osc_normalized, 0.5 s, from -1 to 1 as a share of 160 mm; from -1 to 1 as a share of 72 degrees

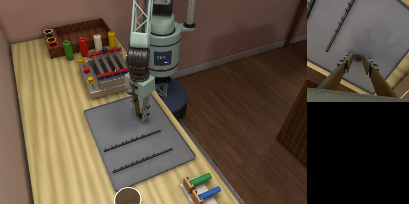R 770 -204 31, 0 0 -100, -73 -68 0, 43. Base. Camera 1701 -249 980, -73 8 -68, 11 99 0

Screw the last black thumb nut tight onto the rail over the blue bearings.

[0.001, 0.000, -0.002, 0.000, 0.000, 0.000, 0.80, 0.000, 0.000, 0.000]
